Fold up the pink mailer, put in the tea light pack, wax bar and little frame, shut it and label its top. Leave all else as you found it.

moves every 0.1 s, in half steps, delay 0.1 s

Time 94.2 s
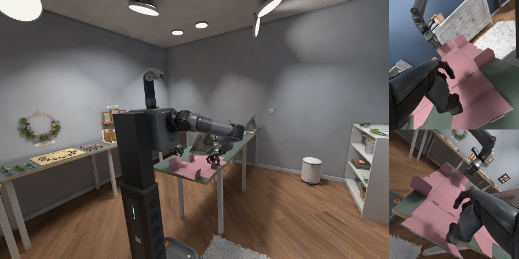C512 R530643563491599506422489561023t517520606i527576609m506544575r487540567e558560467 L456641621508599493422511561024t517480606i527424609m506456575r487460566e368578590

R503476492t500497501 L500472494t500503501
Rt500497501
Lt500501501
hold
hold
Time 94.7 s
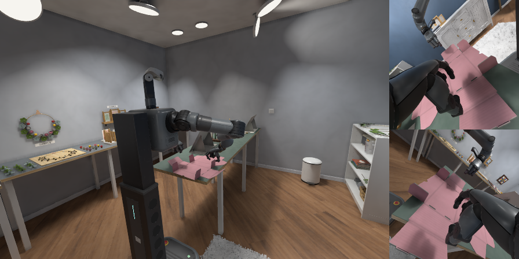C512 R530637563491599506422489561026t517517607i527576609m506544575r487540567e559555465 L456635620508599493422511561027t517483607i527424609m506456575r487460566e366574591

Li500500501
Lt500503506i500495508m500499508
R505504498 Lt500512513i501484515m500490529
Lt500523514i502475513m500462545
Lt500525508m500441539
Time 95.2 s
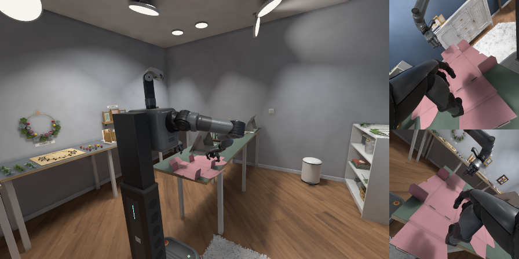C512 R530637563491599507422489561026t517517607i527576609m506544575r487540567e559555465 L456635620509599493422511561042t517491618i527412621m506453595r487460566e366574591

Lm500455520
Li500496500m500473503
Lt500503499i500496499m500488499
hold
Rt501499501i500501501
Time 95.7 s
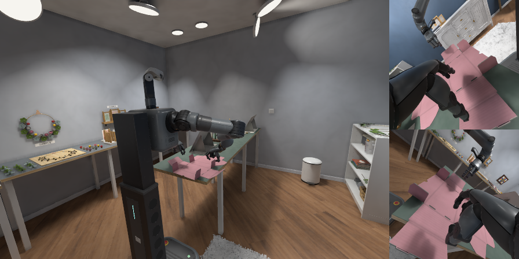C512 R530637563491599507422489561026t517517607i527576609m506544575r487540567e559555465 L456635620508599493422511561096t517512622i529395624m506395625r487460566e366574591

Rt500496506i500506508m500500508
Rt500488513i501517514m500508527
Rt500477514i502525513m500533544
Rt500475508m500557539
Rm500553521
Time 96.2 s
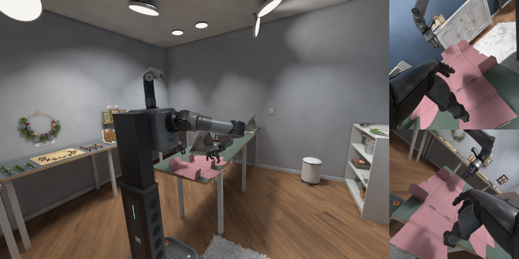C512 R530637563491599507422489561064t517500622i528599624m506562613r487540567e559555465 L456635620508599493422511561096t516513622i529394623m506393624r487460566e366574591

Ri500504499m500530504
Ri500503499m500513499
Rt500499500
Rt500502501i500500501m500499500 Lt500497501i500501500m500501500
R480504503503500497500t500512501i499490501m500492500 L512502502t500487502i499506501m500507500
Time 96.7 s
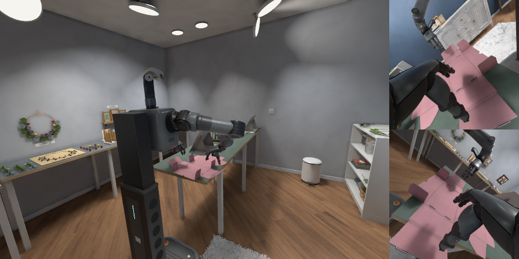C512 R530637563491599507422489561096t517487622i529606623m506606624r487540567e559555465 L456635620508599493422511561096t516513622i529394623m506393624r487460566e366574591

R441506510505500493500t500511501i498484501m500487500 L526502510501500503500t500482502i499511501m500512500
R413504515508500490500t500510500m500488500 L534500512503500503500t500485501i499510500m500512500
R405502516509500488500t500510500i499490500m500488500 L536500513503500503500t500490500i499508499m500512500
R403500515510500491500t500514500i499489500m500488500 L538500514t500489500i499508499m500512500
R401500515510498491500t500514500i499488500m500488500 L538500514501500503500t500486500i499510500m500512500
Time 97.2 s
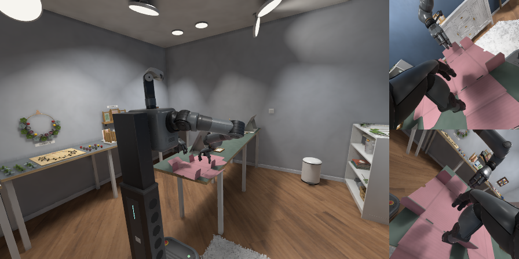C512 R510637566499599512421492561068t517504623i527587625m506589624r487540567e560555467 L463634623507600495422509561068t517493624i528409625m506409624r487460566e373575593

R405502514510500491500t500512500i499489500m500488500 L536500513503500503500t500487500i499511500m500512500
R406504517510502489500t500511500m500488500 L536500513503500503500t500491500i499511500m500512500
R406502517510502489500t500508500i500495500m500495500 L536500513503500503500t500499500i499511500m500510500
R406502517510502489500t500502500i500496500m500496500 L536500513503500503500t500498500i500505500m500505500e520492509
R405504516510500489500t500502500m500498500 L538500514503500503500t500501500i500501500m500501500e520490509
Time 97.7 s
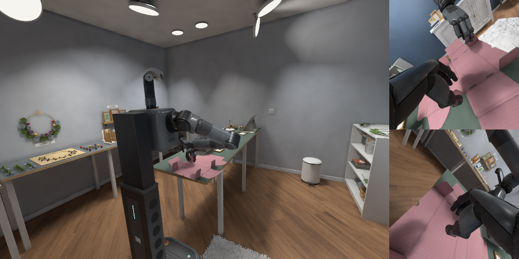C512 R483636572509597520421495561036t517521623i526574625m506573624r487540567e554572472 L472634627504600497422505562037t517480624i526426625m506427624r487460566e383576596

R406504517510500489500t500502500i500498500m500497500 L536500513t501490498i500504499m500504499r500500499
R406506519510500489500t501514497i499493498m500493498r500500498 L536502513501500503500t500498500i500503500m500501500r500500501
R404508518510502489500t500502500i500498500m500499500r500499500 L536504511503500503500t501492498i500505499m500504499r500500499
R410510518510502491500t500498500i500501500m500502500r500500501 L536506513t500503500i500500501m500499500r500500501
R419512517508500490500t500494501r500500501 L532512512503500503500i500499500
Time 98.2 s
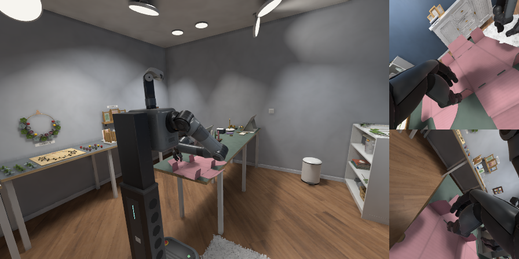C512 R456637577519594529421497561025t517527623i525568624m506568624r487540566e538593483 L481634631502600499422502562026t517473623i526430624m506431624r487460566e395574598

R437518515507500492500t500497501 L527518508m500498501
R453526517507500494500 L521526506
R477538517 L514538503
R501546515 L508548501
R517552517 L503556499
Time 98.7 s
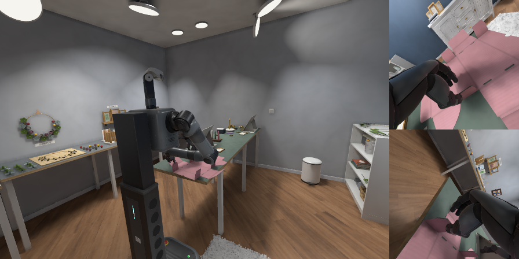C512 R443643583525591533421500561032t517523624i526571624m506571624r487540567e524601492 L487641633501600499422501562032t517477623i526429625m506429625r487460567e404575597

R520552516 L501556498
R515540512 L501542498
L501520498
hold
R503502497
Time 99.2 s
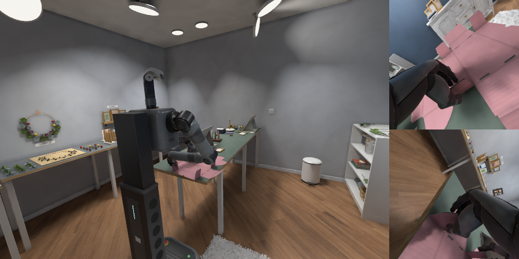C512 R446652586525591533421499561032t517523624i526571624m506571624r487540567e523602492 L487651634501600500421501562032t517477623i526429625m506429625r487460567e409578595

hold
hold
hold
R504500500
hold
hold
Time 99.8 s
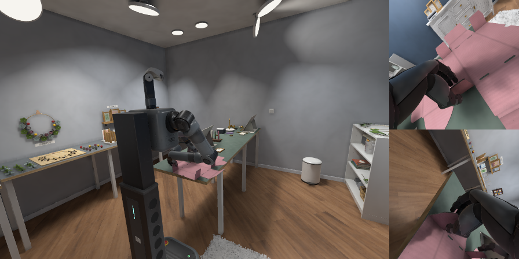C512 R446652586525591533421499561032t517523624i526571624m506571624r487540567e523602492 L487650634501600500421501562032t517477623i526429625m506429625r487460567e409578595

Rt500502500 Lm500501500
Rt500506500i500496501m500496501 Lt500496500i500505500m500505500
Lm500505500
Rt500505500i500495500m500495500 Li500505500m500505500
Rt500505500i499493500m500494500 Lt500497501i500505500m500505500
Rt500504500i499493500m500494500 Li500505500m500505500
Rt500505500i499493500m500495500 Lt500497500i500505500m500505500
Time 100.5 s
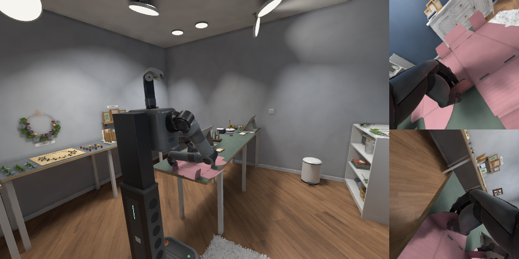C512 R446652586525591533421499561019t517530624i525565625m506566625r487540567e523601492 L487650634501600500421501562022t517473623i525435625m506435625r487460567e409578595

Rt500505500i499493500m500494500 Lt500495500i500505500m500506500
Rt500505500i499493500m500494500 Lt500494500i500505500m500506500
Rt500505500i499493499m500494500 Li500505500m500506500
Rt500505500m500494500 Lt500495500i500505500m500506500
Rt500502499m500497499 Lt500494500i499505500m500505500
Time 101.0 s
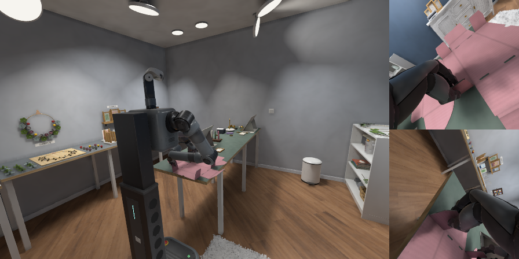C512 R446652586525591533421499561003t517536624i524554625m506557625r487540567e523601492 L487650634501600500421501562007t517467624i524442625m506444625r487460567e409578595

Rt501513495i499492497m500494496r500500499 Lt500494500i500505500
Rt503525489i499487494m500490493r500500497 Lt500493498i500503499m500504498r500500499
Rt504532484i499483492m500486492 Lt502482492i499508496m500509494r500500497
Rt505530485m500487493r500500497 Lt504472486i499513493m500515491
Rr500500497 Lt504470485i499514493m500516491r500500497
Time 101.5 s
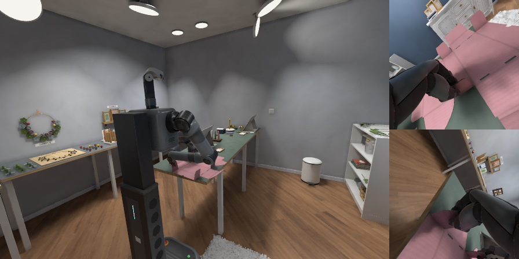C512 R446652586525591533421499561000t516539623i524552624m506554624r487540564e523601492 L487650634501600500421501562000t517462624i524447624m506447625r487460566e409578595

Rr500500497 Li499514493m500516491r500500497
Rr500500497 Lr500500497
Lr500500497
Rr500501497 Lr500500497
hold
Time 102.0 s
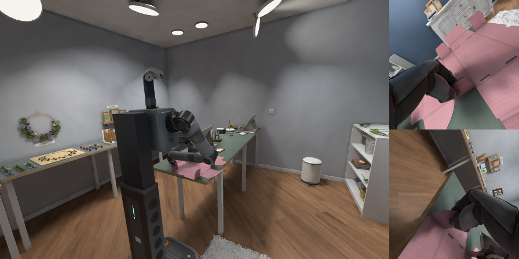C512 R446652586525591533421499561000t516540623i524552625m506554624r487540560e523601492 L487650634501600500422501562000t517461623i524448624m506448624r487460561e409578595

R503506499 L497496490504498500500r500499497
R503508499r500501498 L487486476511498493500
L477482464514500490500e389510500
R505508498501500498500 L473486458515500488500r500499499e389506494
L472494454515500488500
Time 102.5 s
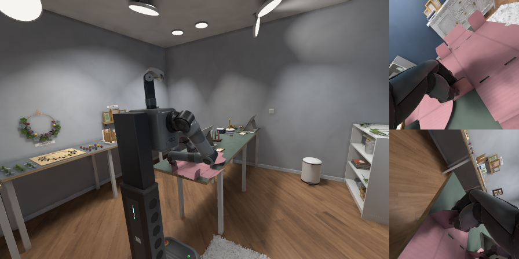C512 R445652586524591533421499561000t516540623i524552625m506554624r487542557e523602492 L485647630506600507421500562000t516461623i524448624m506448624r487459557e397579595

L471504451512500490500
R513506505 L471512451512500491500
R516502508 L471520451512500491500t507471486r500499500
R522498516 L472524454512500491500
R530492524503502499500 L475528457512500491500
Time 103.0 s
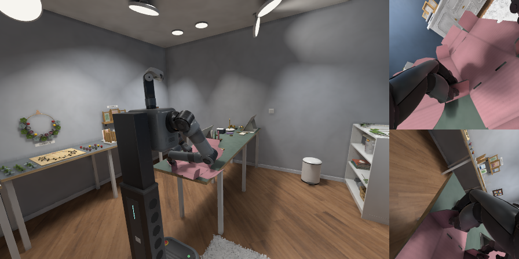C512 R445651586524591533420499561000t517540623i524552625m506554624r487542556e523601493 L478647621517596522421500561000t515462623i524448624m506448624r486458557e377582590

R537492533 L481530463508502495500
R541492539503500497500 L487528472503502497500t508470486
R545496540 L492520480501500498500
R545504540e488486551 L495514485
R542512537503502497500e484488550 L496510488
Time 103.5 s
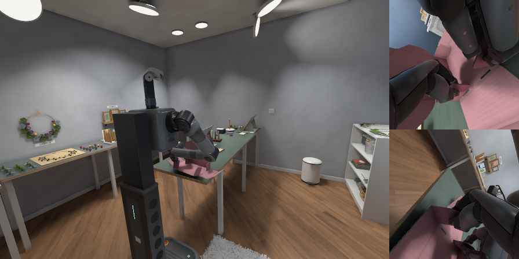C512 R452649593525591534420499560000t517541622i524553625m506554625r487542556e526598496 L474651615525592530422501562000t515462623i524448624m506449624r486457557e369585584

R542518537 L497510490499500504500t509470485i499514494m500514492
R541526534504500495500t504527487i498481492m500486492r500501500
R540534532 L496508492
R530530522
R519518511
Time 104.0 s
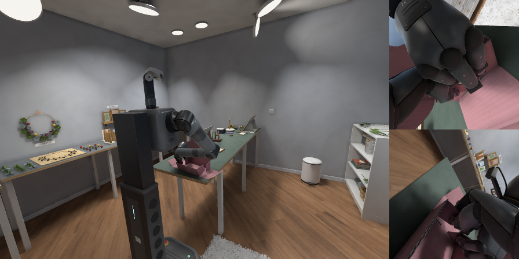C512 R459652601526590535420499560000t517540622i524553625m506554625r486543556e528595500 L474652614524592530422500562000t515462623i524448624m506449623r486457557e369585584

hold
hold
R509502499501502498500t503520492i499486494m500490495 L498508493
R504496495500502500500t501506498i500496498m500497498 Lt510469485m500514493
R503490492497502501500t500499500i500501500m500501500
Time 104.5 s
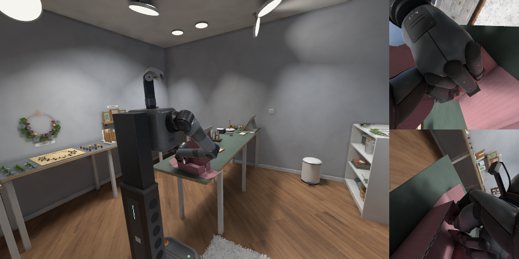C512 R460653602526590536420499560000t517540623i524553625m506554625r486543556e528595500 L474652614524592530422500562000t515462623i524448624m506449623r486457557e369585584

R501486492t500499500i500501500m500502500
R496484492t500499500i500501500m500502500
R495486490499500502500t500498500i500502500m500503500
R494486487t499494500i501510500m500506500r500499502
R493486485t499487500i502516499m500511500r500499505
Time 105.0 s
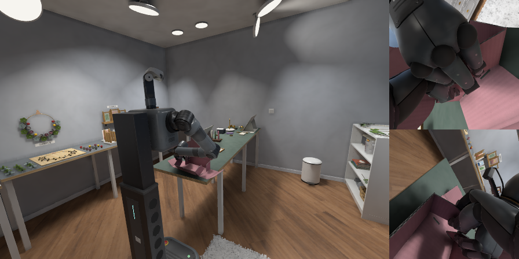C512 R458649600525591534421499561003t518537623i524556626m506557625r486543556e529595500 L474652614524592530422500562000t516462623i524448624m506449624r486457557e369585584

R491484484t499485500i501515499m500514500r500499505
R491484484t500490500i501509499m500510500r500499505
R493484485498500499500i500503500r500499505
R495478485497500501500r500499504
R494454481493500506500r500499503
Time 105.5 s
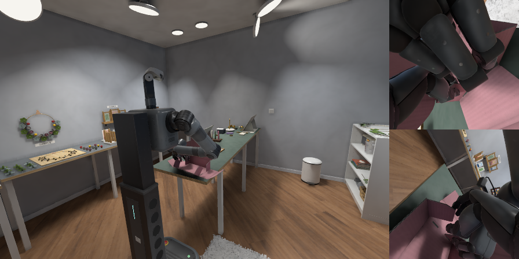C512 R455644596525591534421499561033t517523623i526572624m506572625r487541563e530595498 L474652614524592530422500562000t516462623i524448624m506449624r486457557e369585584

R499434474488500510500
R527442461485500512500r500500501 L498510495500500500500
R558466451485500512500 L498510495503500499500
R579486446485500512500 L500510496503498499500
R586494446486500510500 L500510496503498499500
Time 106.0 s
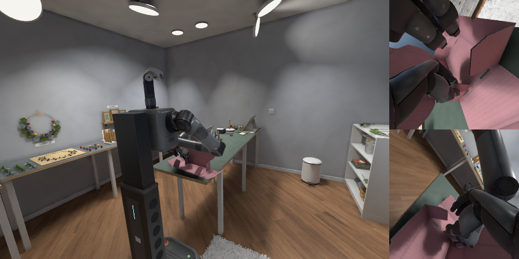C512 R459631587517595524421499561034t517522623i526572625m506572625r487540566e538589494 L473652614526591531422501562000t516462623i524448624m506449624r486457557e368585583

R585500448486500510500 L500510496503500499500
R585502448486502510500 L499510497503500499500
R585502448488502510500 L499510497505500498500
R585504448488500510500 L500510496505500498500
R587504449486498510500 L500510496503500499500
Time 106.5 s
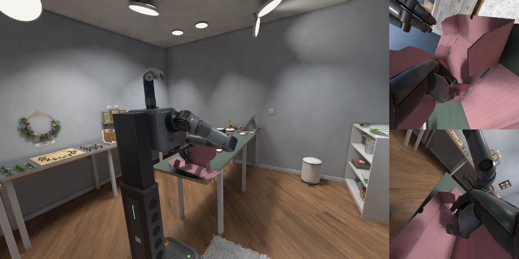C512 R480629572508599513421499561034t517522623i526572625m506572625r487540567e552576475 L473652613529589535422501562000t517462623i524448624m506449624r486457557e366586582

R587502449486500510500 L500508496503500499500
R583502449486500510500 L500508496505500498500
R576504449488500510500
R550502467
R519504488495498502500 L501508496500500500500
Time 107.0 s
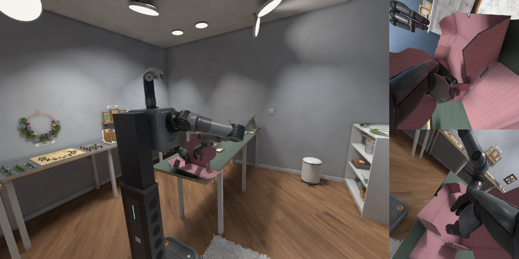C512 R502629558500600502421499562034t517522623i526572625m506572625r487540567e558557461 L473652613531587539422500562000t517462623i524448624m506449624r486457557e365587580

hold
R503504499
hold
hold
hold
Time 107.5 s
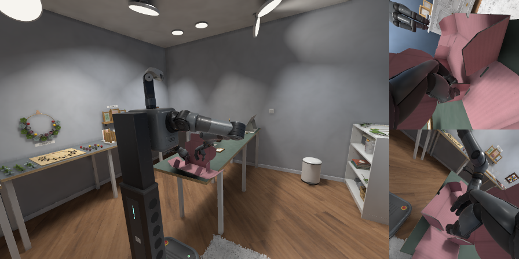C512 R503629557499600500421499561034t517522623i526572625m506572625r487540567e558556460 L473652613531586539422500562000t517462623i524448624m506449624r486457557e364587580

R503504497
R503504497
hold
Lt509469484i499514493m500513493
hold
R503514497t500504500i500495500m500496500 L501508498500500500500
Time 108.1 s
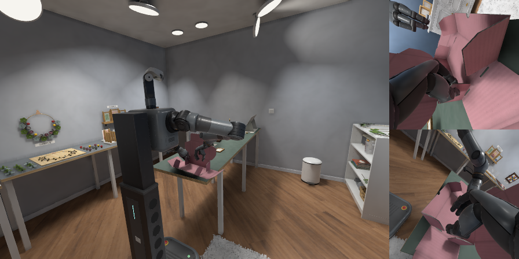C512 R503629556499600500421499561034t517522623i526572625m506572625r487540567e558556460 L473652613531586539422500562000t517462623i524448624m506449624r486457557e364587580

R500530496500502500500 L501508496503500499500
R498542493t500500501i500499500m500499500 L501508496505500498500
R498546493499502502500t500508499i500496499m500496499r500500499 L500510496505500498500
R496548492499502502500t500501500i500499500m500499500r500500501 L500510496505500498500
R496548494t500506498i500496499m500496499r500500499e490546528 L502508494506500496500
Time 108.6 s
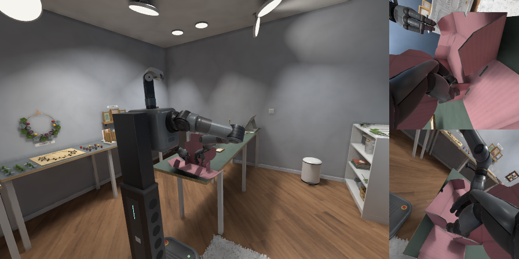C512 R502638555499600500422499563024t517527623i525567624m506567624r487540566e557560460 L473652613534584542422500562000t517462623i524448624m506449624r486457557e363588578

R496546494500502500500t500498500i500501500m500501500r500500501e490544528 L502508494506500496500
R496546494 L501508496505500498500
R498536493t500497501 L501506496503500497500
R501520496 L503506497
R505508498500500500500
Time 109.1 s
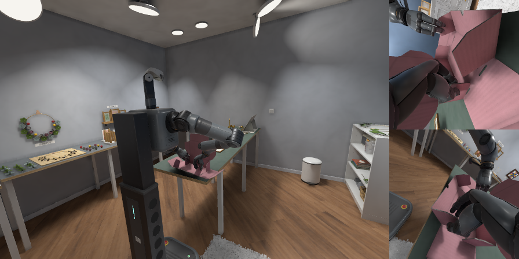C512 R500648554499600500423499564025t517527623i525567624m506568624r487540567e555566461 L473652613537581546422501562000t517462623i524448624m506449625r486457557e362589576

hold
hold
Rt500505500i500497500m500496500
hold
Ri500496500m500496500
Rt500504500i500496500m500496500
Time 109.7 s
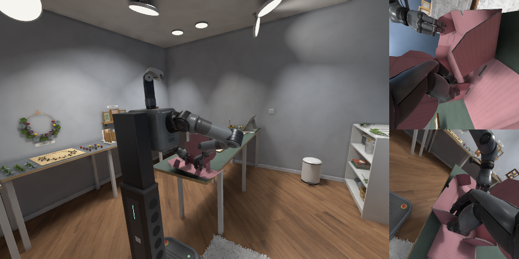C512 R500648554499600500423499564019t517529623i525565624m506565624r487540567e555566461 L473652613537581546422501562000t517462623i524448624m506449625r486457557e362589576

Ri500496500m500496500
Rt500503500i500496500m500496500
R504504500t500504500i500496500m500496500
Ri500496500m500496500
Rt500504500i500496500m500496500
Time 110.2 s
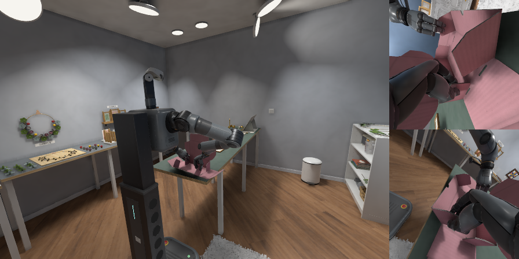C512 R500648554499600500423499564009t517534623i525560624m506559624r487540567e555566461 L473652613537581546422501562000t517462623i524448624m506449625r486457557e362589576

Rt500504500i500496500m500496500
Rt500504500i500496500m500496500
Ri500496500m500496500
Rt500505498i500498499m500498499r500500499
Rt502518493i499493497m500493496r500500497 Li499514494m500514492
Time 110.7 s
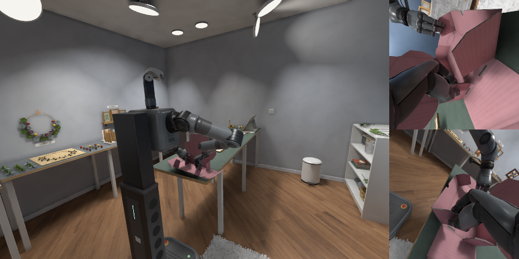C512 R500648554499600500423499564000t517537624i524554625m506554625r487540567e555566461 L473652613537581546422501562000t517462623i524448624m506449625r486457557e362589576

Rt504529487i499488494m500488493
Rt504530485i499486493m500486492r500500497
Ri499485493r500500497
Rm500485492r500500497
Rr500500497
Rr500500497
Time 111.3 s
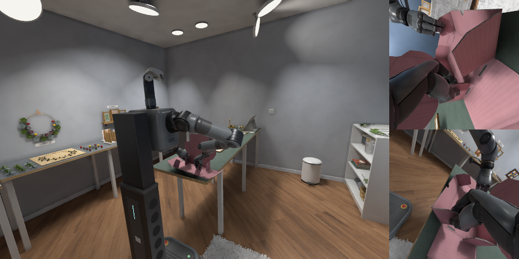C512 R500648554499600500423499564000t516541623i524554624m506554624r487540562e555566461 L473652613537581546422501562000t517462623i524448624m506449625r486457557e362589576

hold
Rr500501497
hold
R504504500
Rt505529486r500501499
